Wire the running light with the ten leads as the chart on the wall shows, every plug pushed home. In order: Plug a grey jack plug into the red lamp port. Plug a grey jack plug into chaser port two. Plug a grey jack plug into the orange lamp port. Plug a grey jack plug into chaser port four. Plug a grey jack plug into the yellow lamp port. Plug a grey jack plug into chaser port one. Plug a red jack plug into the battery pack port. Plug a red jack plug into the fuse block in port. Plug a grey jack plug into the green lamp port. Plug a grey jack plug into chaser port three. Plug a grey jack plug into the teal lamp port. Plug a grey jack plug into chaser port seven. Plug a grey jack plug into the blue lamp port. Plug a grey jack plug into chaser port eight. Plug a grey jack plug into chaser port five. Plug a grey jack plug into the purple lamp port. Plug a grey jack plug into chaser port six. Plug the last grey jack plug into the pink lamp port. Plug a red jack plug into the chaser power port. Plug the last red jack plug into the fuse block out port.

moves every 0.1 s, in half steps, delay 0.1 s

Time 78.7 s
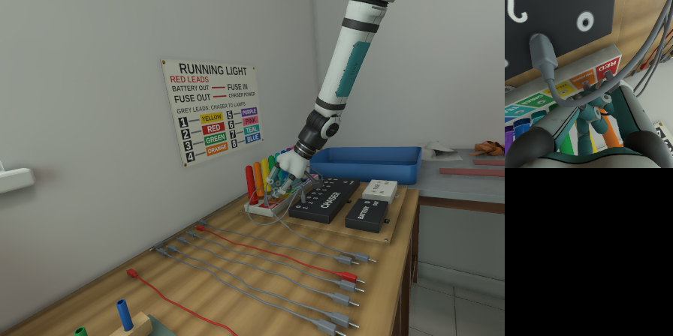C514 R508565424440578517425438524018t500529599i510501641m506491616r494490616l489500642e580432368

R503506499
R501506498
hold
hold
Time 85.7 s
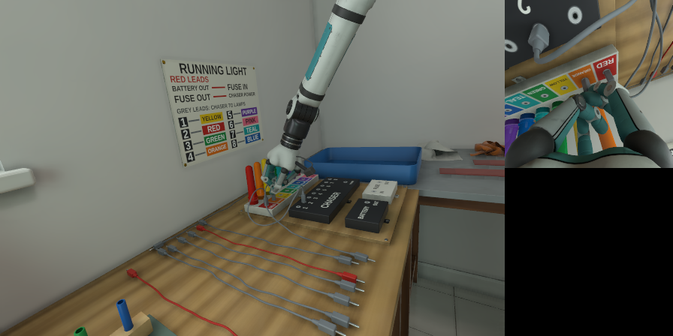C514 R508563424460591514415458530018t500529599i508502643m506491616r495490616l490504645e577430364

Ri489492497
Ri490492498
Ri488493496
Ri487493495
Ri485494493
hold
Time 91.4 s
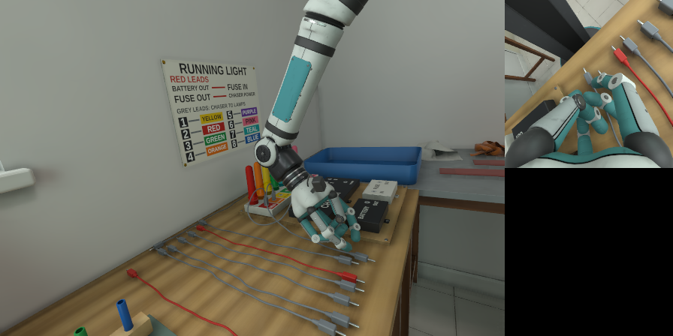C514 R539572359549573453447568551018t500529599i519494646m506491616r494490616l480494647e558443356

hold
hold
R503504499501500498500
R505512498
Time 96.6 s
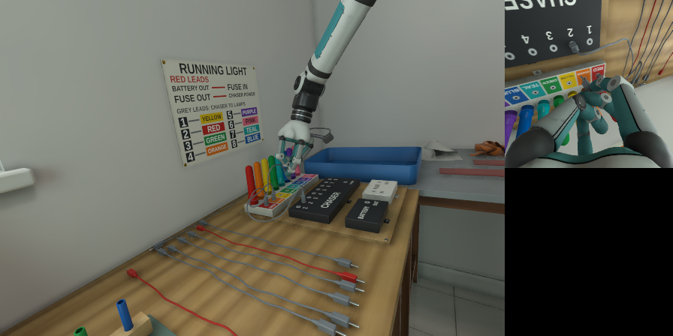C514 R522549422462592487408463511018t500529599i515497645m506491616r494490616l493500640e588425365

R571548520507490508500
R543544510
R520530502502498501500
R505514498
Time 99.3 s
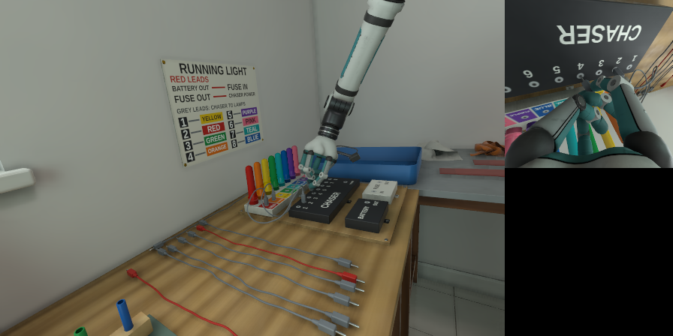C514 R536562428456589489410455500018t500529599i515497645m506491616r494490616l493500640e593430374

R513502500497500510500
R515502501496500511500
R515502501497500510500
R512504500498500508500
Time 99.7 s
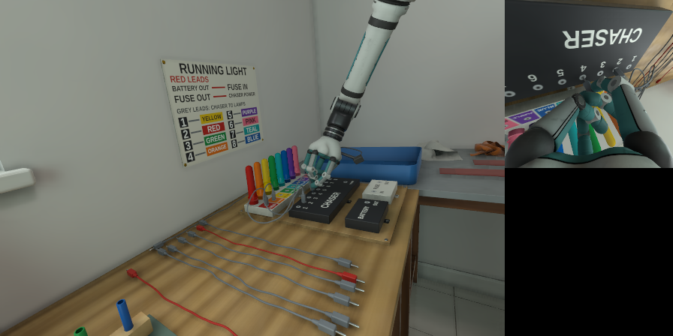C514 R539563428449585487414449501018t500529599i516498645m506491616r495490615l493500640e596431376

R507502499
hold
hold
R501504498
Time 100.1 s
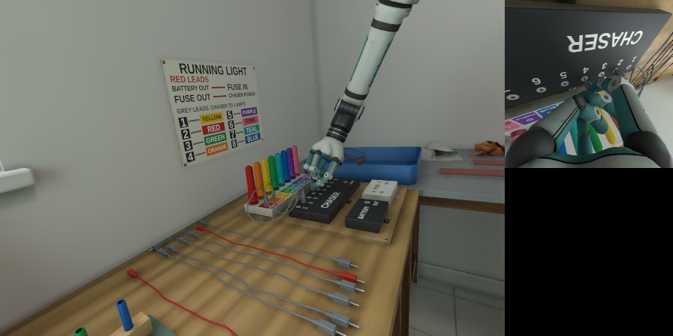C514 R539563429447584486415447501018t500529599i516499645m506491616r494490616l493500640e596431377

R501508498
R504510497
R504510497
R501510498
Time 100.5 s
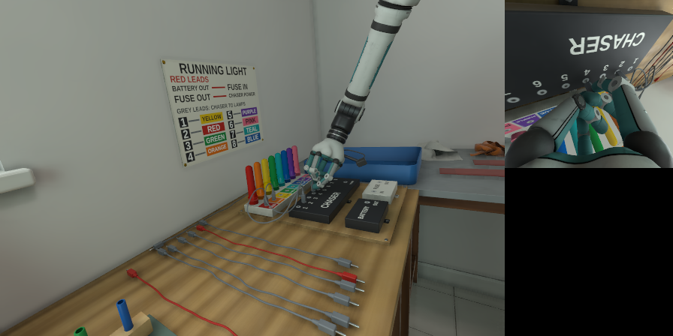C514 R540564429447584486415447501018t500529599i516500644m506491616r495490615l494501639e596432377

R501510498
hold
hold
hold
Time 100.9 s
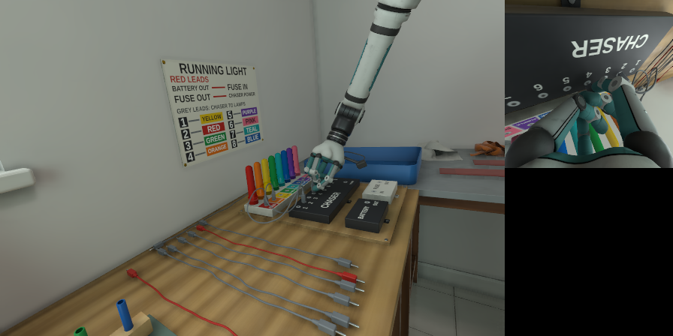C514 R540565429447584486415447501018t500529599i516500644m506491616r494490616l494500640e596433378

hold
Ri506498499l494498500
hold
Ri506498499l494498500
Ri506497501l493497501
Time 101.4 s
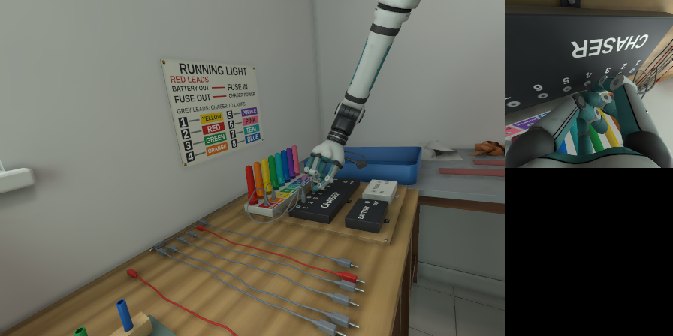C514 R540566429447584486415447501018t500529599i519499643m506491616r495490615l491499639e596433378

Ri501497502l489495505
Ri498497502l494497505
Ri496498501l498498503
Ri497499501l501499502
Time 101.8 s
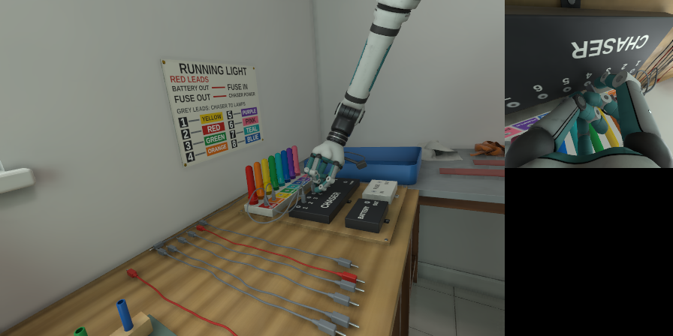C514 R540566429448584486415447501018t500529599i522495645m506491616r494490616l481495643e596433378

Ri498499501l500499502
hold
Rl499500502
hold
R501498498501500498500
R499494497503500490500
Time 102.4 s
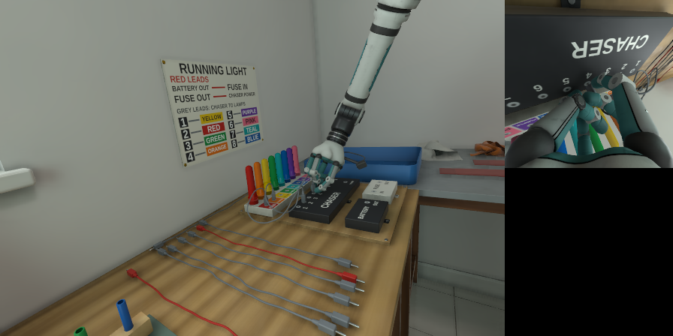C514 R540566429448584486415447501018t500529599i519494646m506491616r495490615l480494647e596433378

R496488495505500478500
R492484493508500464500
R490480493511500454500
R488480493513500450500
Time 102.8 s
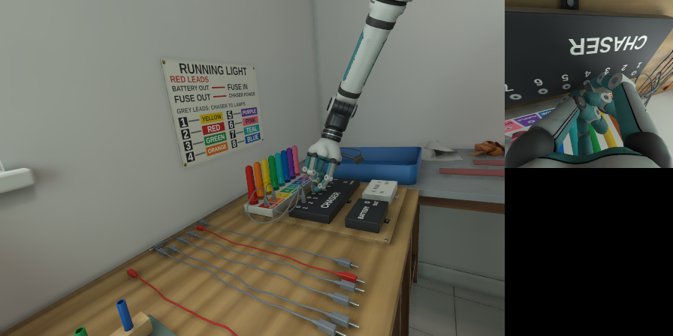C514 R539564428465593490406465499018t500529599i519494646m506491616r494490616l480494647e590429372

R489480496515500451500
R493484496512500461500
R495488497508500473500
R498494499504500484500
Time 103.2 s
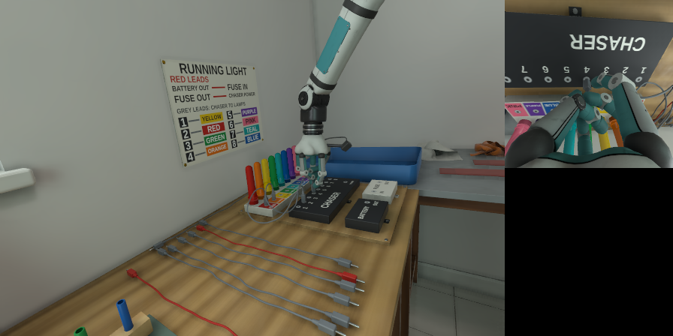C514 R538561427493600499400493497018t500529599i519494646m506491616r495490615l480494647e584428367

hold
hold
hold
Ri493502500l507502500
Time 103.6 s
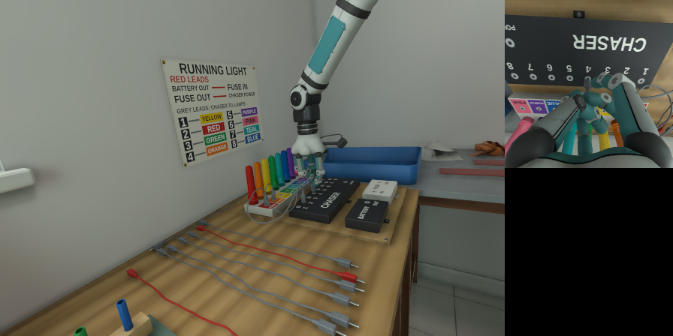C514 R538560428500600500400500497018t500529599i519494646m506491616r494490616l480494647e582429366

hold
Ri493502500l508502499
Ri491503497l510503496
Ri490503496l511503495
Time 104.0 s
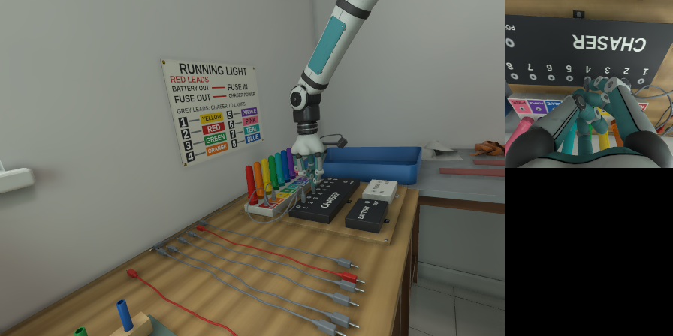C514 R538560427500600500400500497018t500529599i513496646m506491616r495490615l487496647e582429366

Ri490504495l510503495
Ri489503495l510503495
Ri489503494l511503494
Rl512502493
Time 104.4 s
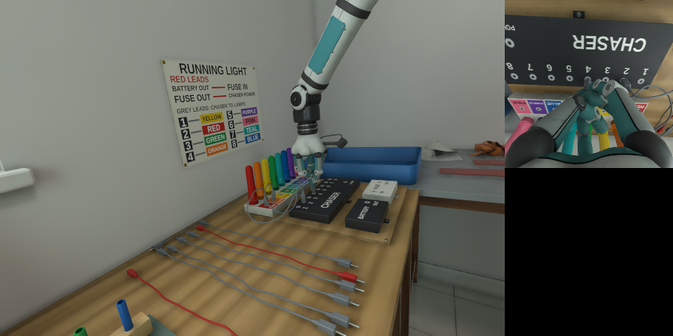C514 R538560427500600500400500497018t500529599i509499646m506491616r494490616l491499645e582429366

Rl514501492
Rl515499491
Rl515498491
hold
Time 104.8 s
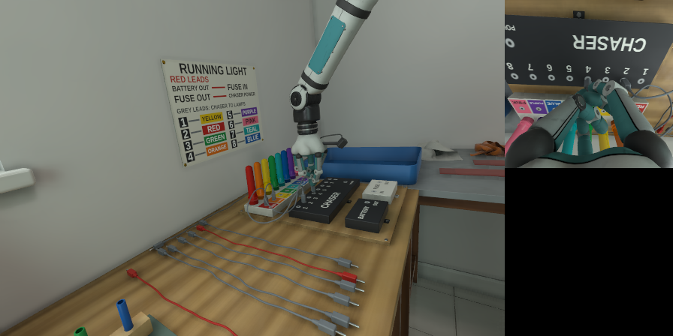C514 R538560427500600500400500497018t500529599i509499646m506491616r494490616l492498645e582429366

R503502499
R502506501
R503510499
R503516499
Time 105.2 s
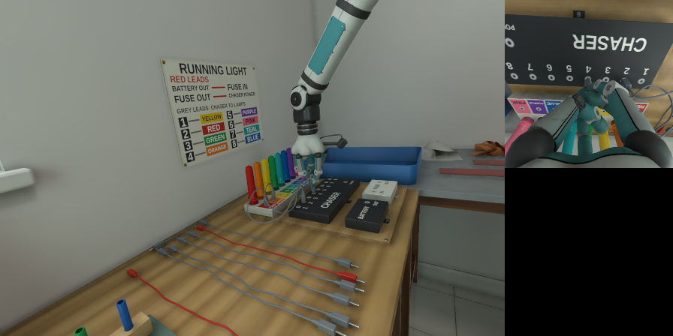C514 R538561428500600500400500497018t500529599i510500646m506491616r494490616l493497645e582429367

R505518498l511504494
R506520497l510505494
R506522497498500499500l510505494
R506524494
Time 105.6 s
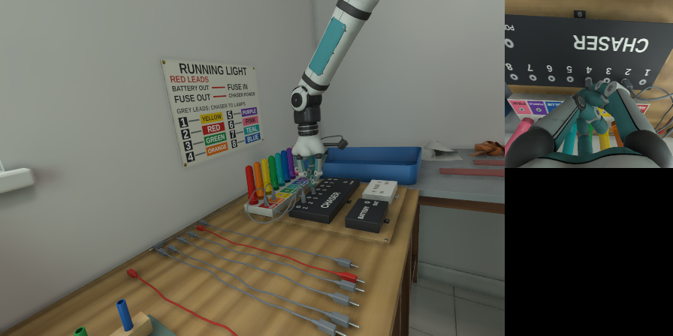C514 R538561428500600501400500497018t500529599i511503645m506491616r494490616l494499644e582429367

R505526496l511503494
R506524497l511501494
hold
hold
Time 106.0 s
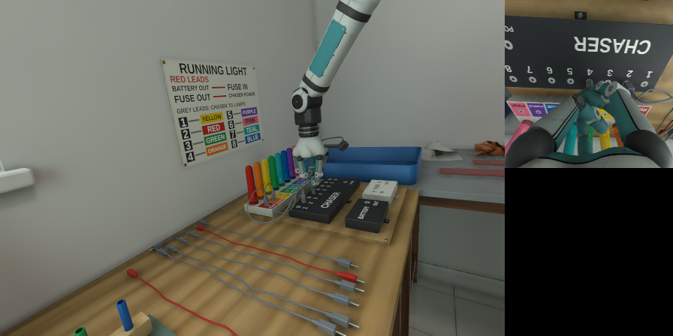C514 R538562428500600500400500497018t500529599i511504645m506491616r495490616l494500643e582430368

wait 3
R505512496
R505506496
R505500496
R505496496
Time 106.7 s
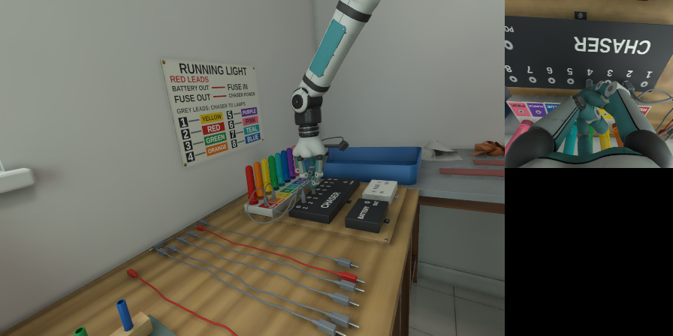C514 R538562428500600500400500497018t500529599i511504645m506491616r494490616l494499644e582430367

Rl510501495
Rl512501493
Rl513500492
Rl515499491
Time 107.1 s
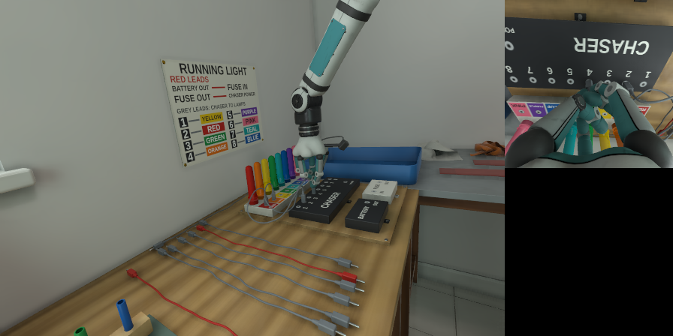C514 R539562428500600500400500497018t500529599i510503645m506491616r494490616l493499645e582429367

Ri507498500l496496500
Rl494496501
hold
Ri507498500l493499500
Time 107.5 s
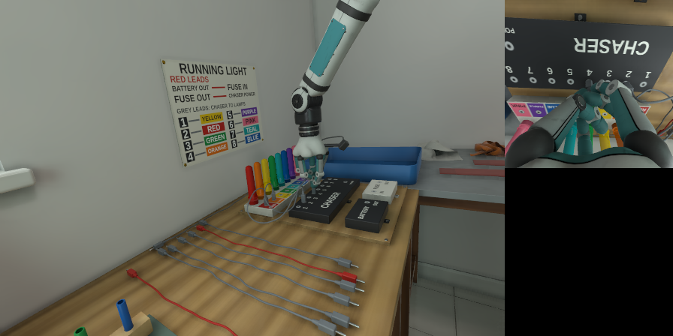C514 R539562427500600500400500497018t500529599i515501645m506491616r494490615l490496645e582429367

Ri506496500l493500500
Ri504495501l492499501
Ri501495501
Ri499496501l497499501
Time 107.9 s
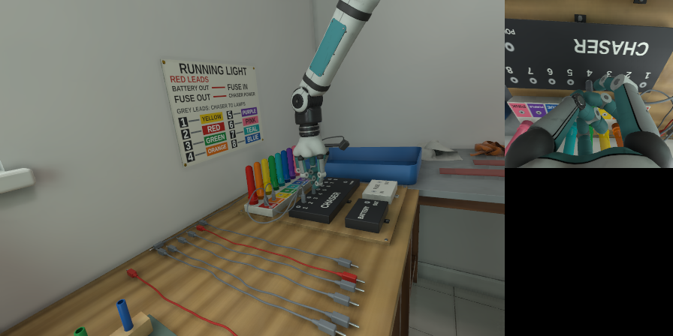C514 R539562427500600500400500497018t500529599i520498645m506491616r494490615l483495645e582429367

Rl499499501
hold
hold
R501484498
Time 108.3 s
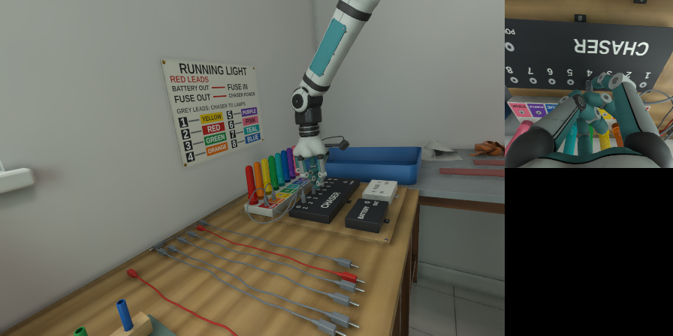C514 R539562427500600500400500497018t500529599i519494646m506491616r494490616l480493646e582429367

R497466496
R489438492504488500500
R475416487508474498500
R457410479512460495500
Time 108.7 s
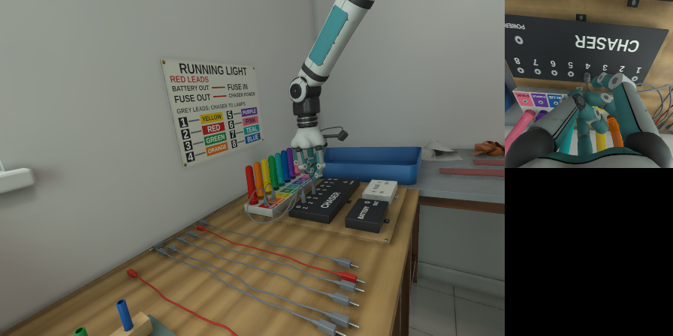C514 R536550426501600503401501488018t500529599i519494646m506491616r494490615l480493646e584423361

R440420472513450493500
R427436467515442492500
R420450468517438493500
R414468469517436493500
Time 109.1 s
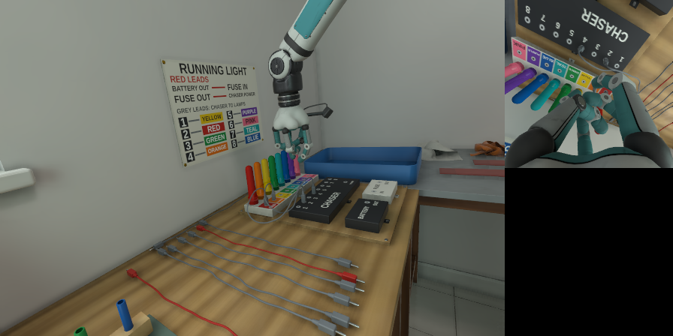C514 R523537421502599513411508454018t500529599i519494646m506491616r494490616l480493646e583419353

R410480469517436493500
R409496471520436493500
R409506475520434493500
R409518478519436494500
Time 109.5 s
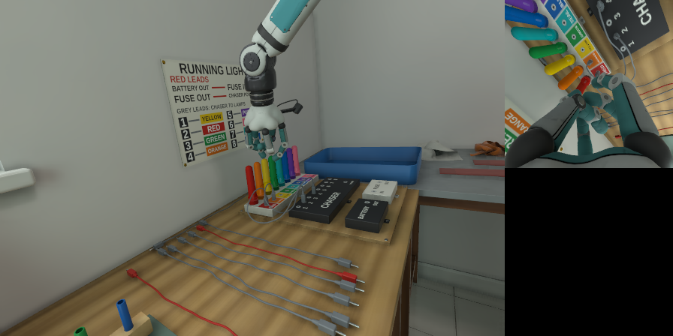C514 R503534415498596527443521420018t500529599i519494646m506491616r494490615l480493646e576419347

R410524481519436494500
R411534483521436495500
R414542487521438495500
R419550490521440495500
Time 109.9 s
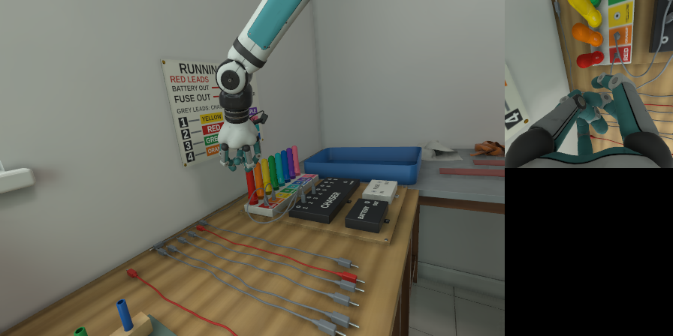C514 R481542411486591538493538408018t500529599i519494646m506491616r494490616l480493646e564428345

R421556494521440495500
R427564497520440497500
R432570499520442497500
R442574502520446497500
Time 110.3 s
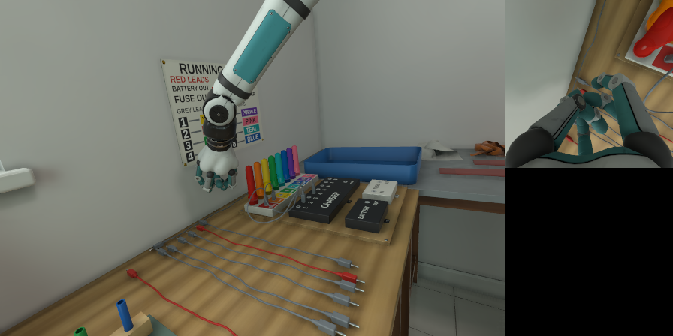C514 R465553410474587542529549418018t500529599i519494646m506491616r494490615l480493646e557437346

R452574501517450498500
R470566502514460499500
R485550503511472501500
R495530504505486503500
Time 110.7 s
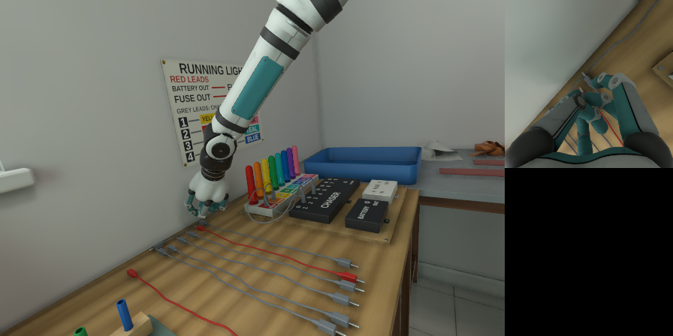C514 R455568410462583541555556438018t500529599i519494646m506491616r494490616l480493646e550449349

R503514504502494501500
R504504502
hold
hold
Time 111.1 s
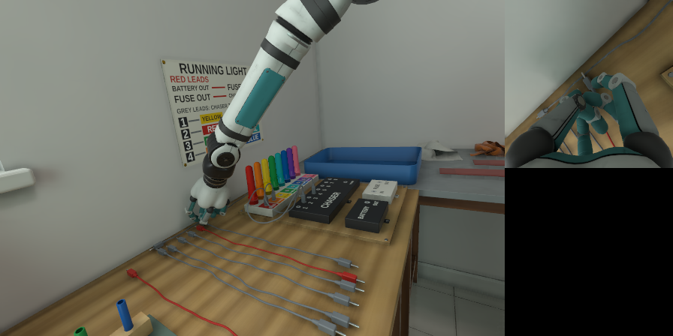C514 R455571410460582541558557442018t500529599i519494646m506491616r495490615l480493646e549453350

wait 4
R504498500
hold
R504496502
hold
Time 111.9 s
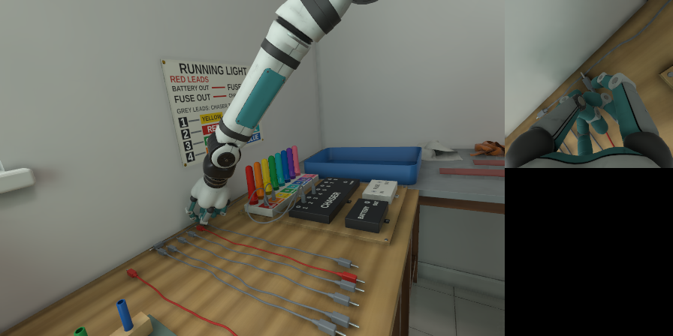C514 R455571410460582541558557442018t500529599i519494646m506491616r494490615l480493646e549452350

hold
R502506501
R499514502500502500500
R498520504
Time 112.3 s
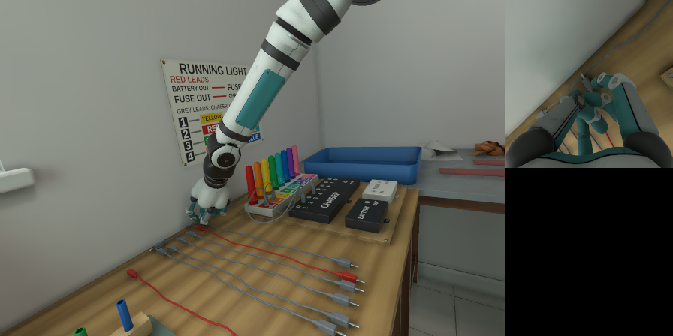C514 R455572411460582541558557442018t500529599i519494646m506491616r495490615l480493646e549453350

R495518504499502502500
R498514504
R501506503l501501500
R502500501
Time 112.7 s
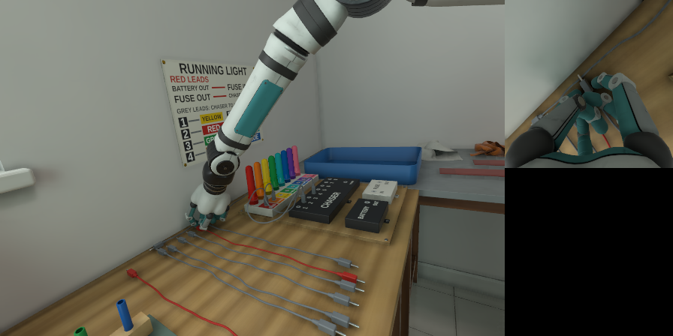C514 R454576411460582541557557441018t500529599i519494646m506491616r494490616l480493646e547457351

hold
Ri500499501
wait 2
Rl509503497
Ri494503500l513504493
Ri490504496l513504493
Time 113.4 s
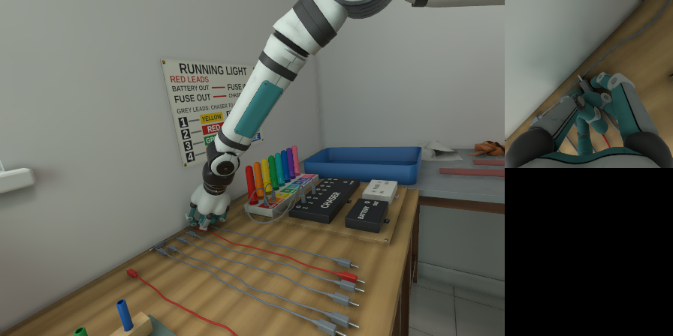C514 R454576411460582541557557441018t500529599i519493647m506491616r494490616l485495645e547457351

Rl512504493
Ri493503496l511504493
Rl511503493
hold
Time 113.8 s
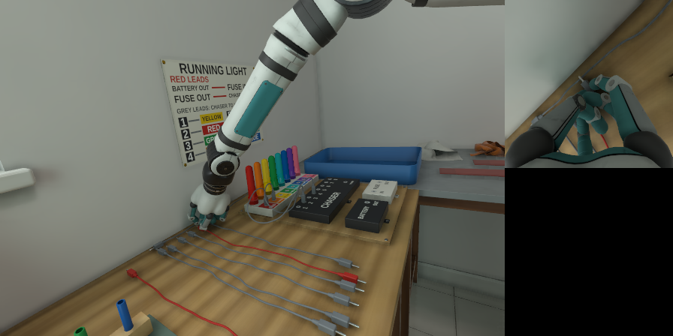C514 R454576411460582541557557441018t500529599i515495646m506491616r494490615l493499641e547457351

Rl509501494
hold
Rl509500494
Ri493503496
hold
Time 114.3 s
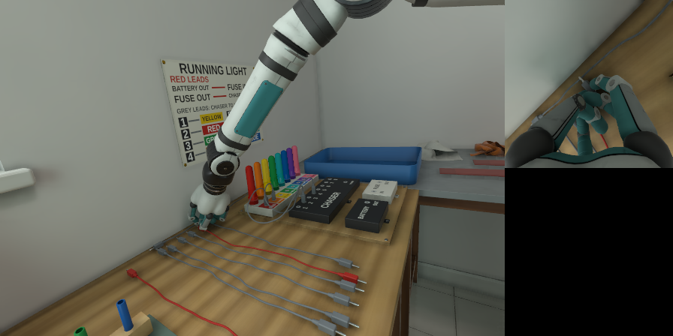C514 R454576411460582541557557441018t500529599i516495646m506491616r494490616l494499640e547457351

R503498499
R505488496498504499500
R508476489496510498500
R515458476489530494500
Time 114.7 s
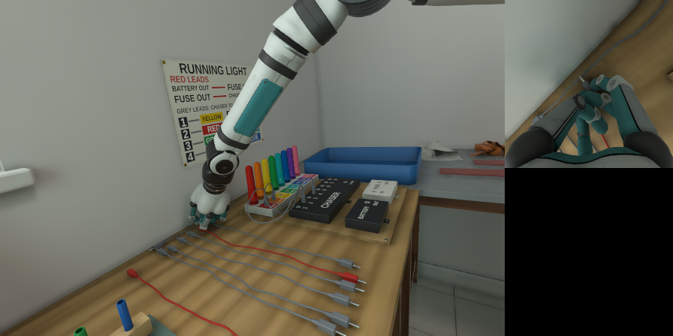C514 R454574410462583541555556438018t500529599i517496646m506491616r494490615l494500640e547455350

R524446461479550489500
R532442449469562485500
R538444443464568487500
R541444445460570490500
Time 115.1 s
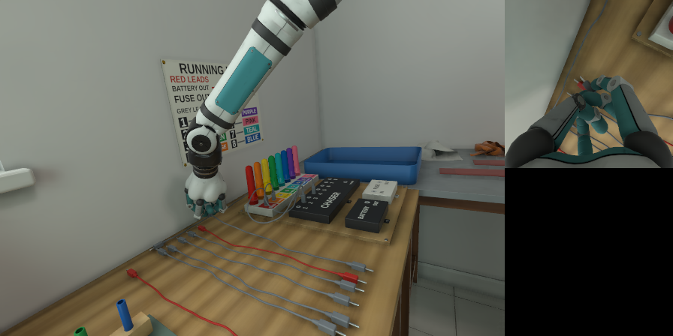C514 R461563400486593535526537411018t500529599i517497646m506491616r494490616l494500640e548449345

R544446449457572490500
R545448454455572494500
R547450460453574499500
R549450468451576505500
